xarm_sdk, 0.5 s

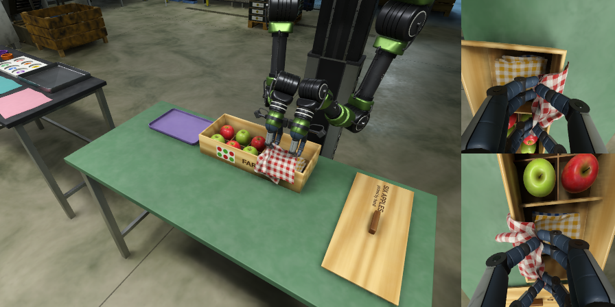R 486 -35 140, -1 0 -100, -100 -1 1, 0, tips 0 -5 142, 12 7 144, -12 7 144. L 486 58 141, -1 0 -100, 100 0 -1, 0, tips 0 4 141, 12 -8 144, -12 -8 145. Base. Camera 1253 265 772, -65 -41 -64, -54 84 0
right.set_servo_cartesian([486.3, -34.6, 139.9, 179.3, 0.1, -89.6])
right.set_gripper_position(0)
right.move_thumb(0.0, -5.2, 141.5)
right.move_index(11.5, 7.1, 144.3)
right.move_middle(-11.5, 6.7, 144.4)
left.set_servo_cartesian([486.4, 58.0, 141.4, -179.4, 0.1, 90.1])
left.set_gripper_position(0)
left.move_thumb(0.0, 3.8, 140.8)
left.move_index(11.5, -7.5, 144.3)
left.move_middle(-11.5, -7.8, 144.7)
base.move(0.0, 0.0, 0.0)

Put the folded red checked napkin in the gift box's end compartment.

right.set_servo_cartesian([450.5, -34.5, 105.5, 179.1, 0.1, -89.6])
right.move_thumb(0.0, 9.5, 133.6)
right.move_index(11.5, -6.1, 138.2)
right.move_middle(-11.5, -5.8, 138.9)
left.set_servo_cartesian([450.5, 57.9, 106.4, -179.3, 0.0, 90.1])
left.move_thumb(0.0, -9.2, 133.7)
left.move_index(11.5, 5.4, 138.1)
left.move_middle(-11.5, 5.9, 138.5)
